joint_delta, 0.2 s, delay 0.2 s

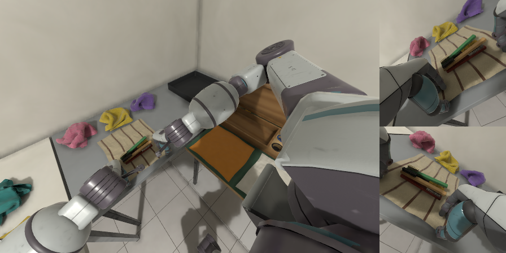R joints 111 64 -119 135 23 -66 94, 541 -215 821, 0 0 -100, 100 -1 0, 28, tips 21 33 153, 30 81 154, 6 81 154. L joints 71 36 -75 130 17 -96 79, 542 8 820, 0 0 -100, -100 0 0, 29, tips 21 -32 153, 30 -82 154, 6 -82 154. Torso joints 452. Base. Head -45 48. Camera 184 -55 1407, 47 -47 -74, -71 -71 0

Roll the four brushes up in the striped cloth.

R498497502492501504499485t500508500i500492500m500492500 L501499501492500505497487t500495500i500508500m500507500
